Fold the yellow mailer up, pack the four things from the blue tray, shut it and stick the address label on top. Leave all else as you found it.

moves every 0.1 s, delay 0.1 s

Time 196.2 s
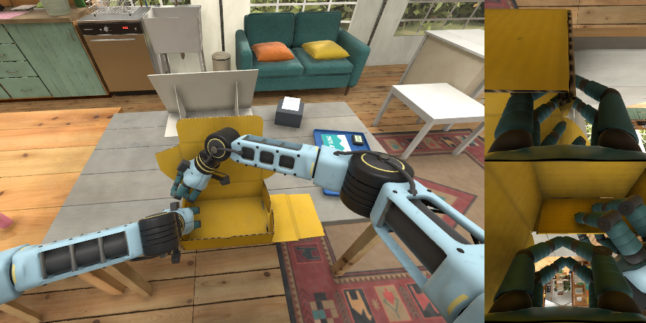C546 R458624337440580496506499400000t518492629i519502627m481506628r481496628e562571306 L459642327495579561400500491007t519512628i519489628m481490629r481513628e393587262 E494546

R554490492490537487500t501484503i500523504m500519503r500480503
R558494493489540486500t500487502
R559497493488541485500
R561500495488542485500 Lt500499499
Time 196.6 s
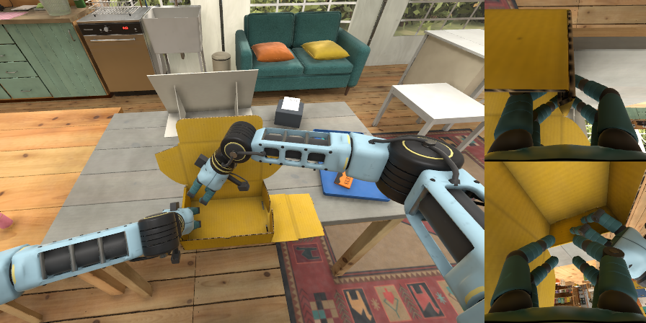C546 R476621335453588509464490407031t519476631i519523631m481523631r481478631e575564305 L458642327495579561400500491007t519512628i519489628m481489629r481513628e393587262 E494546

R561502496488542485500 Li500502500
R563505498488542484500
R563506498488542484500
R563506499488542484500
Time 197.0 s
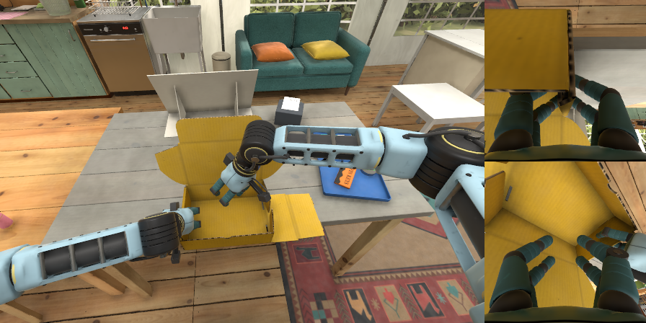C546 R496622335474596514424489436034t519475631i519525631m481525631r481475631e584560303 L458642328495579561400500491007t519512628i519489628m481489629r481513628e393587262 E494546

R561508499489541484500 Li500502499
R550518499491533487500e509500496
R536528499493523491500e504504498
R521526499496513494500e501507499 L500500499m500503499
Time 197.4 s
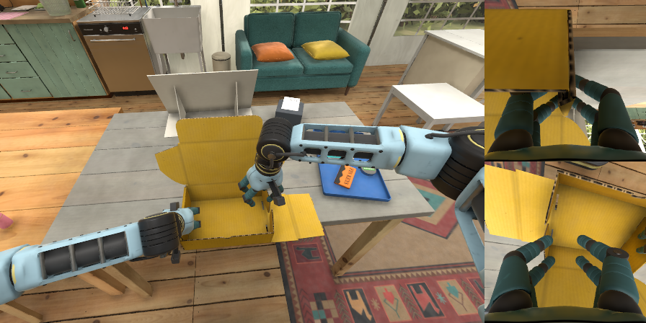C546 R515626335495599509403497475034t519475631i519525631m481525631r481475631e588559301 L458642328495579561400500491007t519512628i519489628m481489629r481513628e393587262 E494546

Re499505500
hold
hold
Li500502500
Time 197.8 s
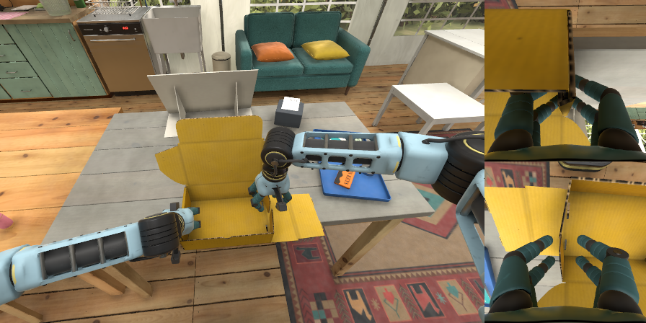C546 R519632335499600507402501483034t519475631i519525631m481525631r481475631e588561301 L458642327495579561400500491007t519512628i519489628m481490629r481513628e393587262 E494546

hold
R500504499500501500500t500505500i500495500m500495500r500505500
R501514500498501500500
R502523500497502500500t500505500i500495500m500495500r500505500 Li500502499m500502500
R502529500496502500500t500502499i500497499r500503499
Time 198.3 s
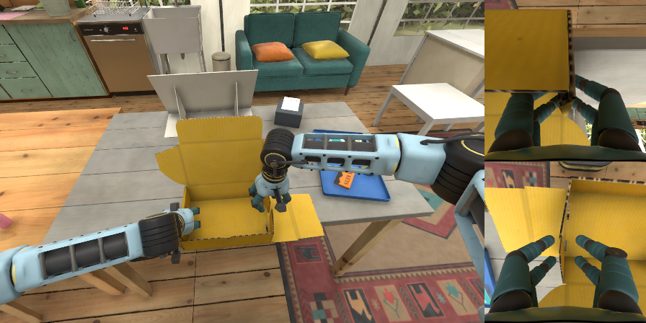C546 R519635335500600506401501483026t519479631i519521631m481521631r481479631e587563301 L458642327495579561400500491007t519512628i519489628m481490629r481513628e393587262 E494546

R502531499496502500500t500506498i500491497m500492497r500509497 Lt500499500
R502531499496502500500t500502499i500497499m500497499r500503499
R502526499t500505499i500492498m500492498r500508498 Lm500502499
R501516499t500508498i500488496m500488496r500512496
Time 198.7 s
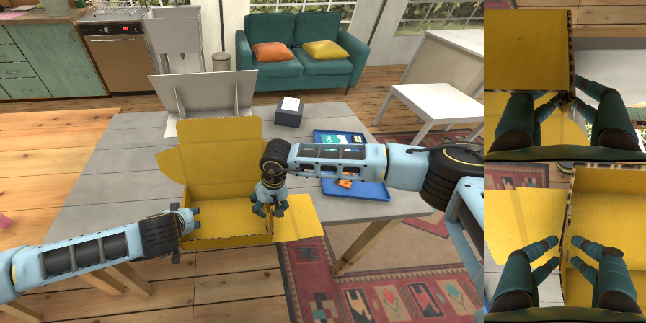C546 R520645335500600501401500486016t519483630i519515629m481516630r481485630e585568302 L458642327495579561400500491007t519512628i519489628m481490630r481513628e393587262 E494546

Rt500499501i500501501m500501501r500499501 Li500501499
R500502499500500500500t500495502i500507503m500507503r500493503
Rt500501502i500502503m500506503r500493503
Rt500503501m500503502
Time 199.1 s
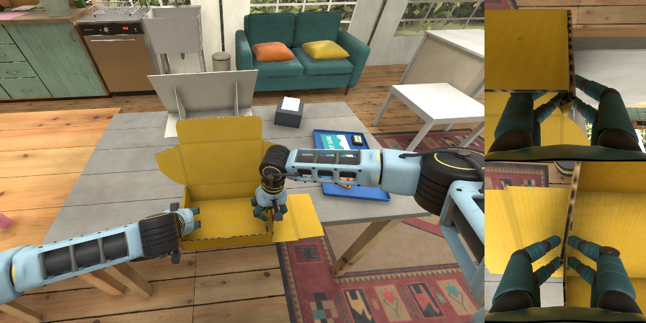C546 R520648335500600500401500486015t519483631i519514630m481515630r481486630e584569302 L458642327495579561400500491007t519512628i519489628m481490630r481513628e393587262 E494546

R500499499t500505500
Rt500505500i500496500
Rt500505500i500496500
Rt500505500i500496500
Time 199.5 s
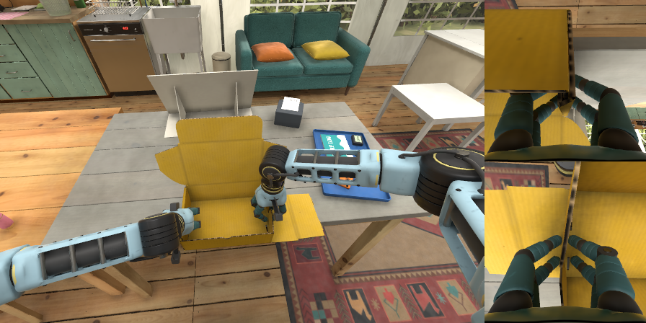C546 R520648335500600500401500486005t519490631i519510631m481516632r481484631e584568302 L458642327495579561400500491007t519512628i519489628m481490630r481513628e393587262 E494546

Rt500505499i500496500
Rt500502499i500498499m500496499r500502500 Lm500502499r500499500
Rt500506497i500491496m500489496r500509497 Li500502500
Rt500509495i500484492m500483493r500515494
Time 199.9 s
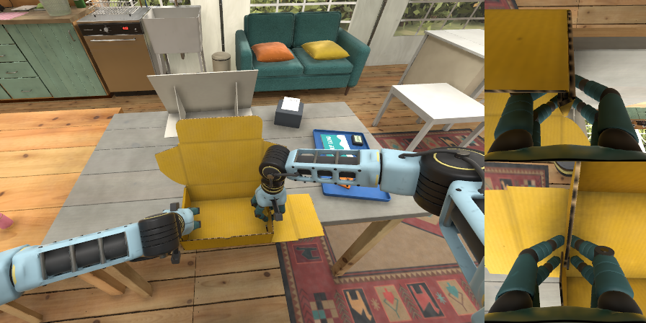C546 R520648335500600500401500486000t519492631i519509631m481514631r481485631e584568302 L458642327495579561400500491007t519512628i519489628m481490629r481513629e393587262 E494546

R500501499t500511495i500483491m500484493r500516493 Lr500498500
R500503499i500483491m500490495r500510495
R500506499t500510495
R500508499m500492496
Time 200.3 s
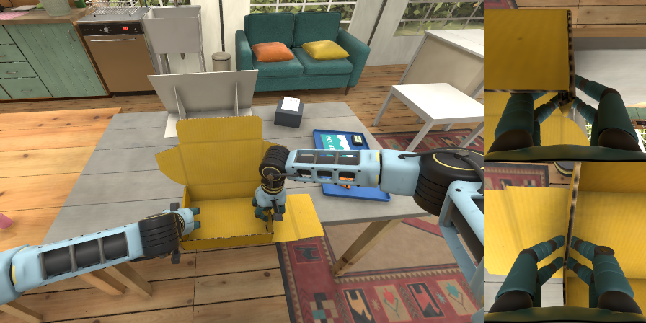C546 R520648335500600500401500486000t519494630i519507630m481506628r481492628e584569302 L458642327495579561400500491007t519512628i519489628m481490629r481513629e393587262 E494546

R500509499r500509496
hold
Lt500503502i500500501r500499500
Lt500499501i500506499m500508497r500493498
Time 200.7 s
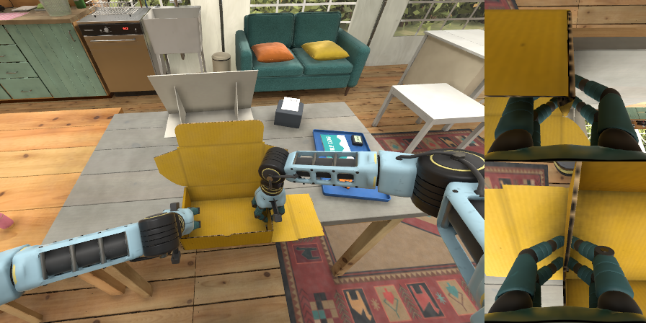C546 R520650335500600500401500486000t518493630i519507630m481506628r481492628e584570302 L458642328495579561400500491007t519512628i519489628m481490629r481513629e393587262 E494546

Lt500494498i500513495m500514494r500486495
Lm500514494
Li500511495
hold
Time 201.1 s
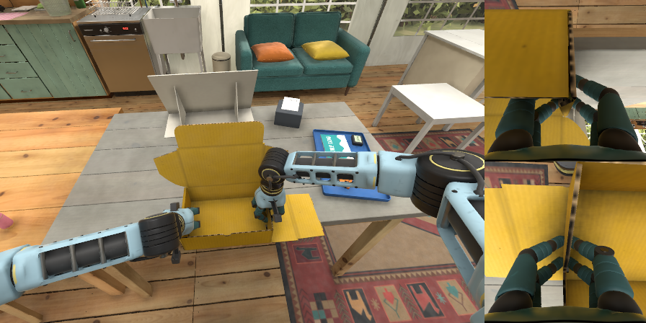C546 R520650335500600500401500486000t518493630i519507630m481506628r481492628e584570302 L458642328495579561400500491005t519512628i519491629m481491629r481511629e393587262 E494546

Lr500487494
hold
hold
R500500499
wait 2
R500500499 Lt500496499
hold
R500500499
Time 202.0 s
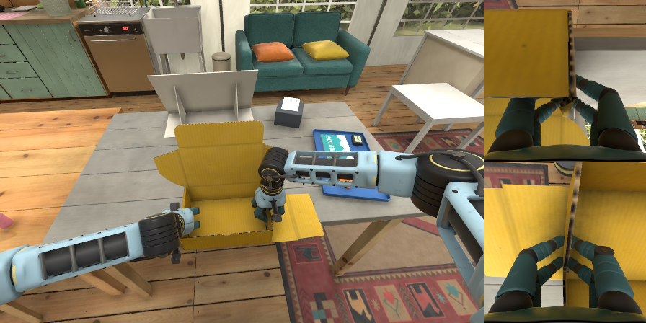C546 R519650335500600500401500486000t518493630i519507630m481506628r481492628e584569302 L458642328495579561400500491005t519512629i519491629m481491629r481511629e393587262 E494546

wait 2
Rt500508496i500488494m500494497r500507497
Rt500503499i500496498m500498499r500502499
Rt500499500i500501500m500501500r500499500
Rt500497500i500503500m500503500r500497500
Rt500495500i500505500m500505500r500495500
Rt500491500i500508500m500509501r500491501
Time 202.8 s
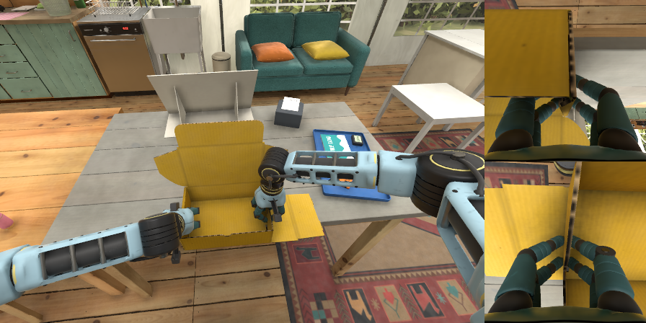C546 R519650335500600500401500486003t518491630i519510630m481509628r481490628e584569302 L458642327495579561400500491005t519512629i519491629m481491629r481511629e393587262 E494546

Rm500506502r500493502
Rm500504502r500497502
R500496499m500502502
R501483499
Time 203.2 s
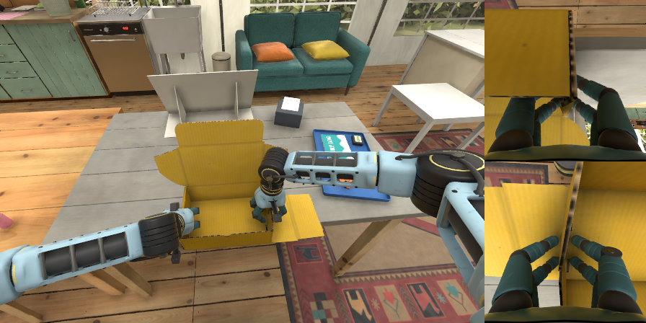C546 R519650335500600500401500486018t518483631i519517631m481516630r481483630e584569302 L458642327495579561400500491005t519512629i519491629m481491629r481511629e393587262 E494546

R501467498
R501454498
R499449498500499500500t500504500i500496500m500495500r500504500
R493451498502494502500
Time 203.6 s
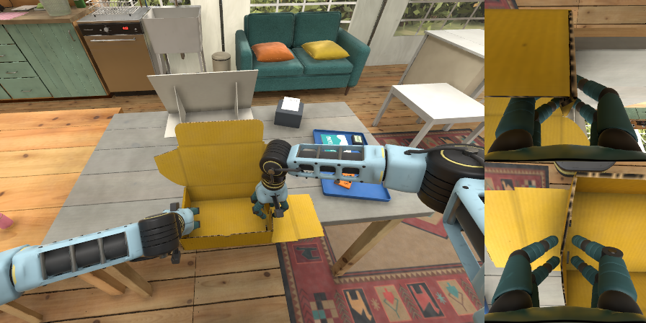C546 R520639335500600500401500486018t518483631i519517631m481516631r481483631e587564301 L458642327495579561400500491005t519512629i519491629m481491629r481512629e393587262 E494546

R484458498504486504500m500495500r500504500
R473470498508476508500t500504500i500496500m500495500r500504500
R464481498510467510500m500495500r500504500
R458488498512462512500t500504500i500496500m500495500r500504500
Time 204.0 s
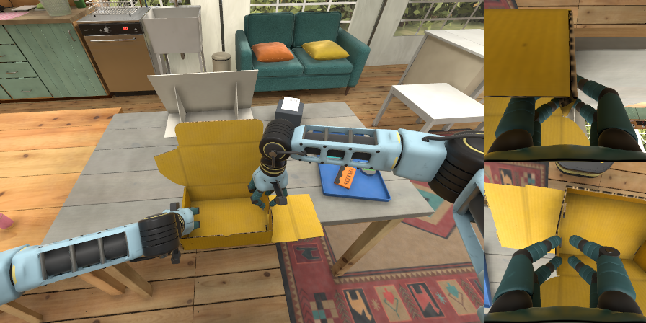C546 R514626334494600506405496469008t518488631i519512631m481510631r481488631e587560302 L458642327495579561400500491005t519512629i519491629m481491629r481512629e393587262 E494546

R455492498513460513500t500504500i500496500m500495500r500504500
R455493498514459513500t500504500m500496500r500504500e492504503
R455493498514459514500t500504500i500496500r500504500e492503503
R455493499514459514500t500504500i500496500r500504500
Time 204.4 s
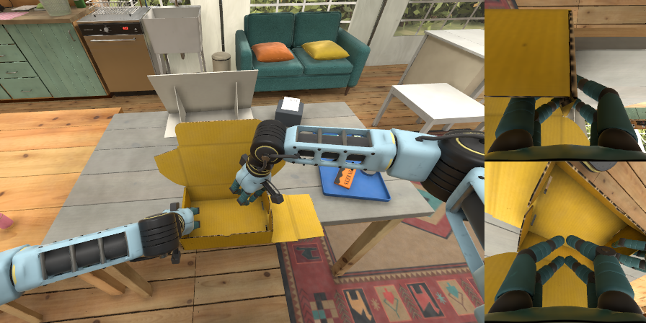C546 R499624334475596513430491429000t518493631i519508631m481506631r481492631e584561303 L458642327495579561400500491005t519512629i519491629m481491629r481512629e393587262 E494546

R454495500514460514500
R449497501513464513500t500506497i500490495m500488494r500511495
R443500503511470511500t500503499i500494498m500492497r500507497
R437503504509475509500t500503499i500495498m500493497
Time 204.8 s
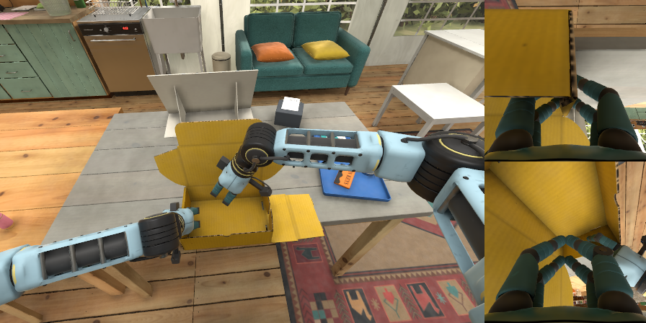C546 R482622334456589511469496405000t518495631i519507631m481505631r481494631e577564305 L458642327495579561400500491005t519512629i519491629m481491629r481512629e393587262 E494546

R435506506508478508500
R440512504506483506500m500494497r500505498
R450515502505488505500
R467512500t500502498i500496498 Li500510496
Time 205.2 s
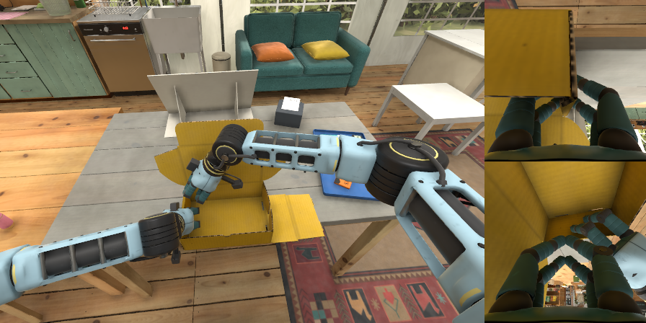C546 R461624336447585505493502400000t518494631i519507631m481506632r481493631e560569306 L458642327495579561400500491005t519512629i519491629m481491629r481512629e393587262 E494546

R484507499502497502500
hold
Rm500495497r500505497
Rr500504497 Lr500486494
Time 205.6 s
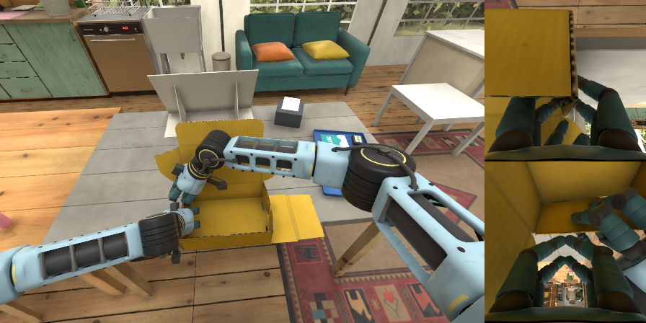C546 R455627336445584504498504400000t518494630i519507631m481506631r481493631e556571306 L458642327495579561400500491005t519512629i519491629m481491629r481512629e393587262 E494546

R500499500
Rm500495498r500504498
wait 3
R501503499
R500507498i500497498
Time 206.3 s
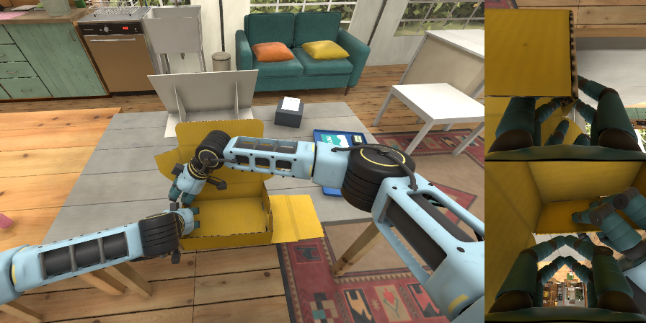C546 R455627336445584505497504400000t518494630i519507631m481506631r481493631e556571306 L458642327495579561400500491005t519512629i519491629m481491629r481512629e393587262 E494546

R500510498m500496498
R500511498r500504498
R500513499t500502499
R500515499t500507498i500492497m500489495r500511495
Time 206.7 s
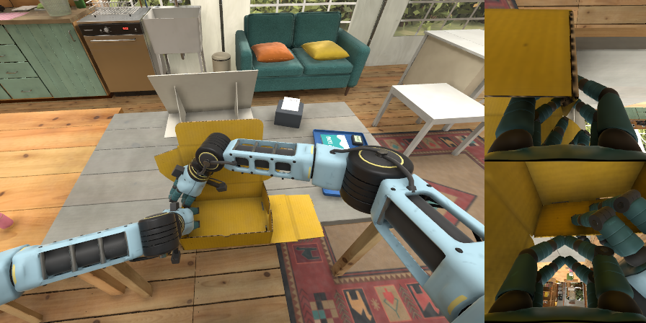C546 R455629336445583505497504400000t518494630i519506629m481506631r481493631e556572306 L458642328495579561400500491005t519512629i519491629m481491629r481512629e393587262 E494546

R499515499t501516492i500478488m500474484r500525485 Lr500486493
Rt501524485i500467476m500464471r500536472
Rt501525484i500466474m500463470r500537471 Lr500485493
hold
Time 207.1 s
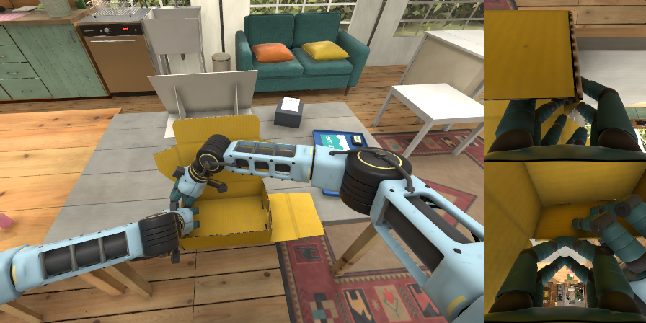C546 R455630337445584505497505400000t518495629i519505628m481504630r481495630e555573306 L458642328494579561400500491005t519512629i519491629m481492629r481513629e392587263 E494546

Ri500466475 Lm500511494
hold
Rm500463470
hold
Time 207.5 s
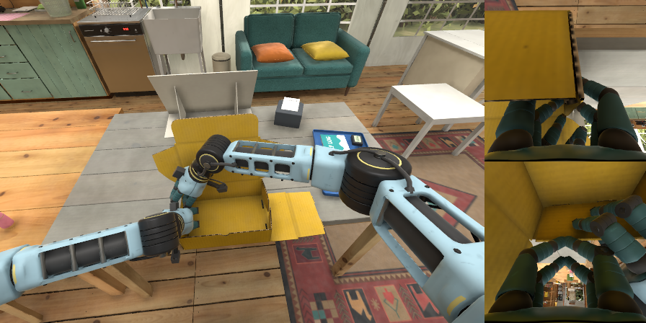C546 R455630337445584505497505400000t518495629i519504628m481504630r481495630e555573306 L458642328494579561400500491005t519512629i519491629m481492629r481513629e392587263 E494546

R499511498 Lt500488495i500519489m500521488r500475486
R500511498 Lt500481489i500530479m500531478r500465476
R500512499 Lt500480489i500530478m500531477r500464475
R501512499 Lm500531477
hold
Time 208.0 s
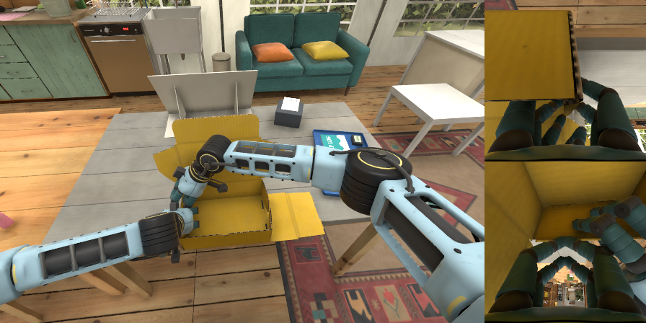C546 R455630337445583505497505400000t517495629i519504628m481504630r481495630e556573306 L458642328494579561400500491003t519511628i519492629m481493629r481512629e393587263 E494546

hold
R499512498
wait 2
L500500500500500500500
hold
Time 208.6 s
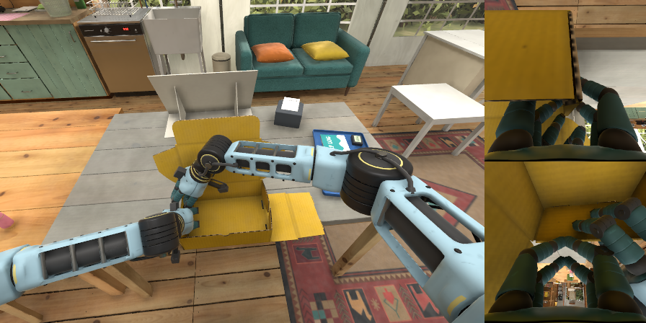C546 R455630337445583505497505400000t517495629i519504628m481504630r481495630e556573306 L458642328494579561400500491003t519511628i519492629m481493629r481512629e392588263 E494546

hold
hold
L500500500
hold
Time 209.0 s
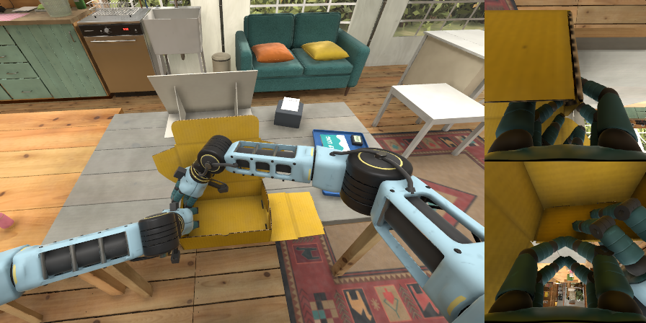C546 R455630337445583505497505400000t517495629i519504628m481504630r481495630e556573306 L457642328494579561400500491003t519511628i519492629m481493629r481512629e392588263 E494546

Rt501524485i500467475m500464470
Rt501523485r500535471
Rt501522485i500468475m500465470
R502503498t501523485 Lt500491496i500517491m500517490r500480490
R509491497 Lt500499500i500499500m500501500r500501500
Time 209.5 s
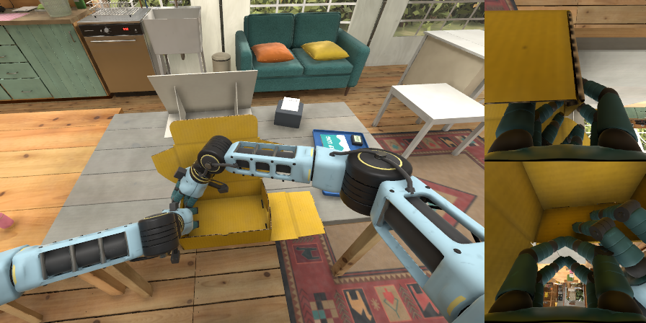C546 R455631337445584505497504400000t518495629i519504628m481504630r481495630e556573306 L457642328494579561400500490003t519511628i519492629m481493629r481512629e392588263 E494546

R519480497499502500500t501520488i500471480m500468475r500532476 Lt500502500i500498500m500498500r500502500
R530472496498505498500t501505496i500489493m500487490r500514490 Lt500504500i500496500m500497500r500505500
R543473496495510495500t500487502i500512502m500511500r500490500 Lt500508501i500491501m500490500r500508501
R556481496491516492500t500480502i500520503m500521501r500480501 L500500499t500511501i500488501m500487500r500509501
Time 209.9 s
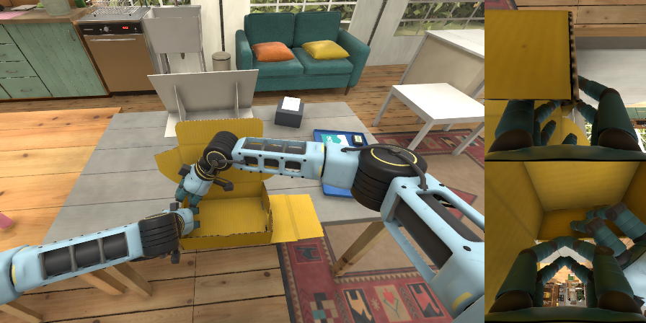C546 R462625335447584506494503400000t518493629i519505628m481505630r481494629e565568306 L458642328494579561400500491010t519515629i519488629m481489630r481515629e393587262 E494546

R564488496489520489500t500484502m500518502r500482502 Lt500506501i500491501m500489501r500506501
R569492495488523487500 Lt500503501i500495501m500495501r500503501
R571494493485524490500m500505500 L501490500496500500500i500498501m500498501
R572497490481526496500 L502473499490499499500r500501501
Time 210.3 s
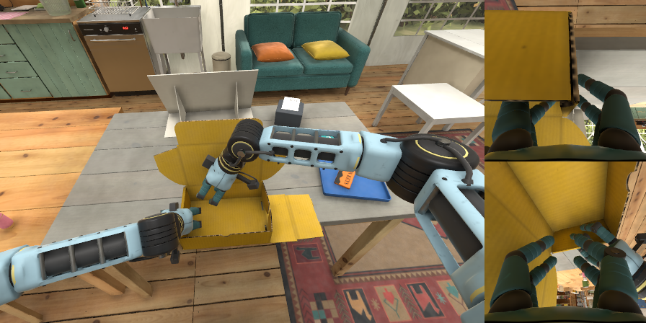C546 R483621335458591507471494404031t518476631i519523631m481523631r481477631e580564304 L458642328494579561400500491028t519523630i519478630m481477630r481522630e393587262 E494546

R572500487477529503500 L503457500483499498500
R572503483475531508500 L505450500479498498500
R571505481473532511500e562503456 L514458504475499498500t500510500i500490500m500490500r500510500
R571506480473533513500 L530475509470499497500
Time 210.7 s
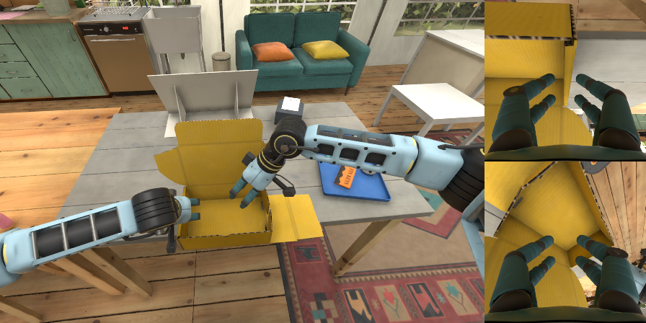C546 R506621331456590498443471423032t518476631i519524631m481524631r481476631e601565293 L458630328495589545401500489030t519523631i519477631m481477631r481523631e394582268 E494546

R570506479473533514500 L545495513467500497500
R570506479473533514500 L553510514466500497500
R569510478475531515500 L547526511473500497500i500498500
R566517475479528517500 L530541505484500498500t500501501
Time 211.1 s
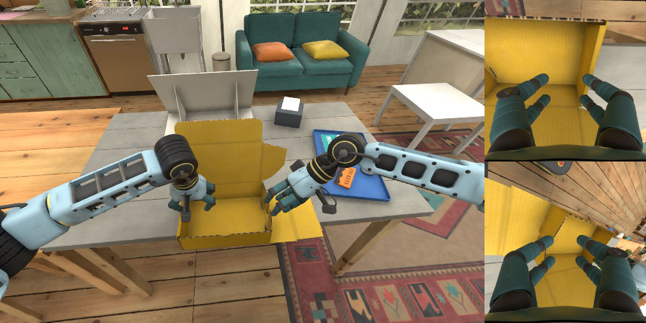C546 R529623324440580492428442462033t518476631i519524631m481524631r481476631e618564273 L472629331498600510401499489048t519533630i519468631m481468631r481532631e413582283 E494546

R559528472487521519500 L514552501
R549539470498512521500 L503556499
R542548469507506522500 L499549499
R538554470512503523500 L498539500
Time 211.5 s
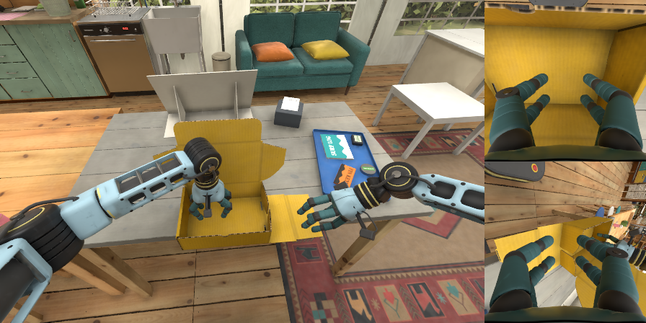C546 R547632316423563497438423486033t518476631i519524631m481524631r481476631e625562257 L478645332500600499401499489050t519533631i519467631m481467631r481533631e420588283 E494546

R534557474515506522500 L498526499
R526559481517511519500
R517560491518518515500 L498511499
R507560501517525511500 Lt500499500
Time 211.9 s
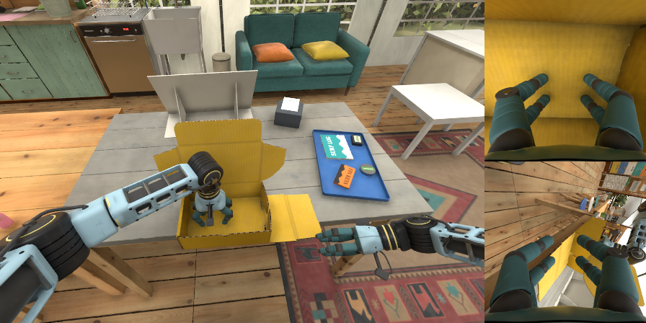C546 R558650309409541512457413476033t518476631i519524631m481524631r481476631e623570258 L478651333500600500401500489050t519534631i519468631m481468631r481533631e420589283 E494546

R502550505513524507500 Lm500499501
R500531504508517503500 Lt500498500i500498501
Lm500498501
hold
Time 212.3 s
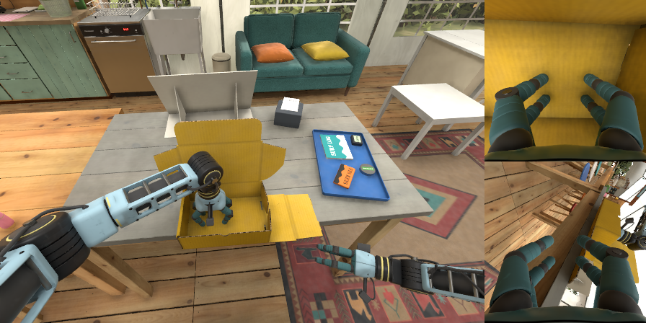C546 R559665310412529538460412474033t518476631i519524631m481524631r481476631e620580259 L478651333500600500401500489050t519534631i519468630m481468631r481533631e420589283 E494546

hold
Lt499497500i500498501m500498501
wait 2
R498499502 Li500497502
R497499503 Lt500497501r500500501
